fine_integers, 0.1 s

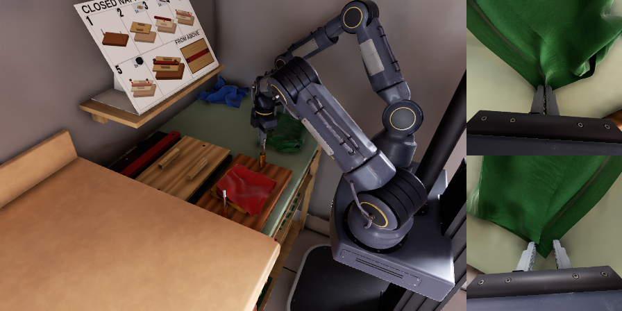R 506 -351 13, 2 -2 -100, 69 72 0, 31. L 486 -106 13, 1 0 -100, -77 64 0, 2. Base. Camera 161 797 680, 35 -71 -61, -89 -45 1
50640,-35054,1349,11645,28854,-155,3133,48632,-10596,1333,-13234,28428,-11,182,0,0,0

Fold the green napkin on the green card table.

50649,-35007,1148,11650,28865,-150,2279,48585,-10560,1152,-13233,28439,42,0,-1,-4,0
